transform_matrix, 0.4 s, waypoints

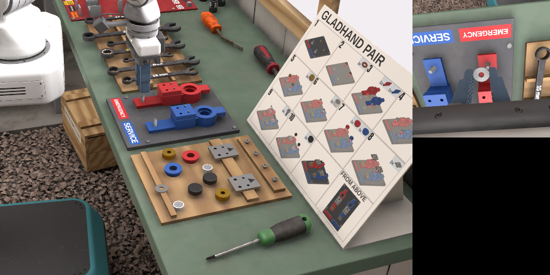R 340 -243 73, 0 -1 -100, -14 99 -1, 23. Base. Camera 193 -1447 775, 20 80 -57, 98 -20 5
matrix: -0.990 -0.142 0.000 0.340 -0.142 0.990 -0.011 -0.243 0.002 -0.011 -1.000 0.073; gripper: 0.023
base: 0.000 0.000 0.000

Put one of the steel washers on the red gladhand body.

matrix: -0.990 -0.142 0.000 0.341 -0.142 0.990 -0.004 -0.233 0.000 -0.004 -1.000 0.052; gripper: 0.019
